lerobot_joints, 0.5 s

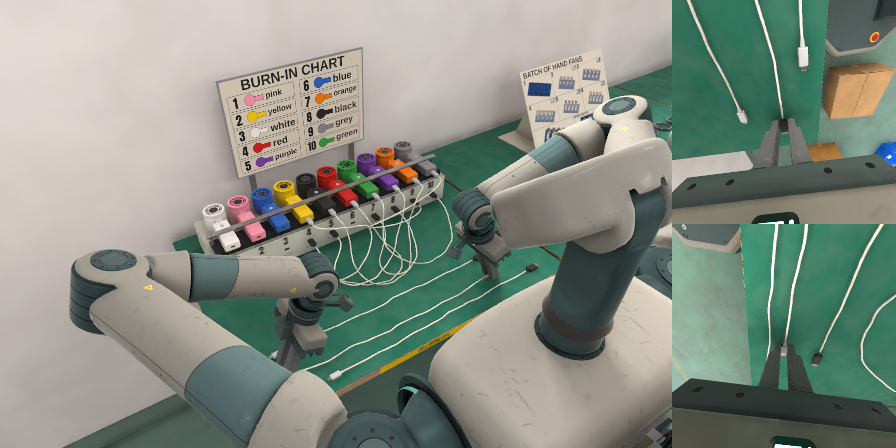R joints 104 51 -125 132 -104 89 -9, 446 -361 829, 0 -39 -92, 100 0 0, 12. L joints 99 30 -117 128 -96 91 7, 449 217 830, 1 39 -92, -100 1 0, 16. Torso joints 643. Base. Camera -98 348 1657, 70 -36 -62, -49 -87 -5
{"right_j1.pos": 104.2, "right_j2.pos": 51.2, "right_j3.pos": -125.2, "right_j4.pos": 131.7, "right_j5.pos": -103.8, "right_j6.pos": 88.6, "right_j7.pos": -9.1, "right_grip.pos": 9, "left_j1.pos": 98.7, "left_j2.pos": 30.0, "left_j3.pos": -116.8, "left_j4.pos": 128.1, "left_j5.pos": -95.6, "left_j6.pos": 90.6, "left_j7.pos": 7.2, "left_grip.pos": 13, "t1.pos": 642.9, "forward.pos": 0.0, "left.pos": 0.0, "turn_left.pos": 0.0}

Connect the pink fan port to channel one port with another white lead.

{"right_j1.pos": 114.2, "right_j2.pos": 47.8, "right_j3.pos": -119.4, "right_j4.pos": 134.8, "right_j5.pos": -93.9, "right_j6.pos": 92.3, "right_j7.pos": -19.6, "right_grip.pos": 0, "left_j1.pos": 108.8, "left_j2.pos": 31.0, "left_j3.pos": -111.4, "left_j4.pos": 130.0, "left_j5.pos": -89.0, "left_j6.pos": 94.1, "left_j7.pos": -9.8, "left_grip.pos": 0, "t1.pos": 644.1, "forward.pos": -0.1, "left.pos": 0.1, "turn_left.pos": 0.0}
